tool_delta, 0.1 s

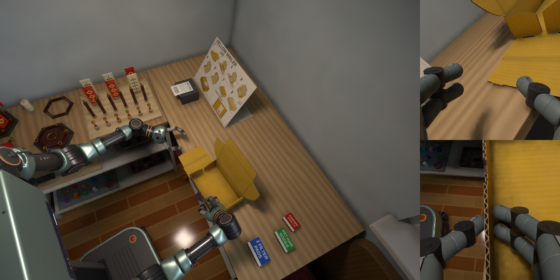R 24 1055 276, -36 75 56, 84 0 54, 6, tips 0 -12 145, 12 11 147, -12 11 147. L -105 1015 580, 96 22 -18, -28 55 -79, 57, tips 0 37 145, 12 -37 146, -12 -37 146. Base. Camera 1082, 3 86 50, 100 -4 0

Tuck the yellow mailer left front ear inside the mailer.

R500500500500500500494t500504500i500495500m500495500 L500500500500500500501t500500500i500500500m500500500 B500500500
